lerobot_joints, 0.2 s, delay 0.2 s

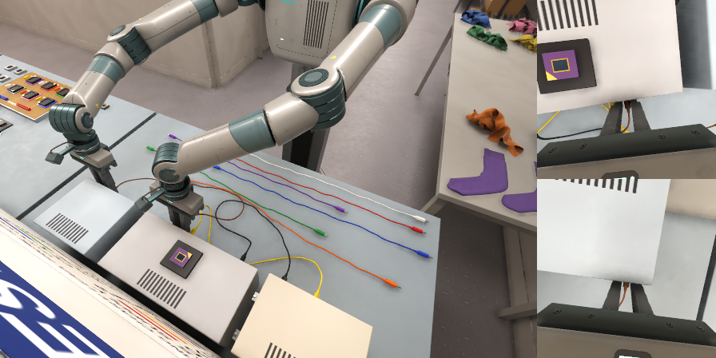R joints 67 39 -71 67 -112 78 -154, 758 -372 85, 16 0 -99, 0 -100 0, 20. L joints 83 -3 -109 50 -89 61 -123, 756 -80 81, 17 -9 -98, 1 -100 9, 19. Torso joints 840. Base. Camera 932 290 729, -55 -28 -78, -46 89 1
{"right_j1.pos": 66.6, "right_j2.pos": 39.4, "right_j3.pos": -71.3, "right_j4.pos": 67.3, "right_j5.pos": -111.8, "right_j6.pos": 77.7, "right_j7.pos": -154.2, "right_grip.pos": 16, "left_j1.pos": 82.7, "left_j2.pos": -3.3, "left_j3.pos": -108.5, "left_j4.pos": 50.0, "left_j5.pos": -89.2, "left_j6.pos": 61.3, "left_j7.pos": -123.5, "left_grip.pos": 15, "t1.pos": 840.3, "forward.pos": 0.0, "left.pos": 0.0, "turn_left.pos": 0.0}

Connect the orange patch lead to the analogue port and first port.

{"right_j1.pos": 66.5, "right_j2.pos": 40.8, "right_j3.pos": -71.3, "right_j4.pos": 70.4, "right_j5.pos": -112.2, "right_j6.pos": 77.8, "right_j7.pos": -152.5, "right_grip.pos": 15, "left_j1.pos": 84.9, "left_j2.pos": -1.2, "left_j3.pos": -109.4, "left_j4.pos": 56.7, "left_j5.pos": -90.8, "left_j6.pos": 61.2, "left_j7.pos": -118.1, "left_grip.pos": 15, "t1.pos": 840.2, "forward.pos": 0.0, "left.pos": 0.1, "turn_left.pos": 0.0}
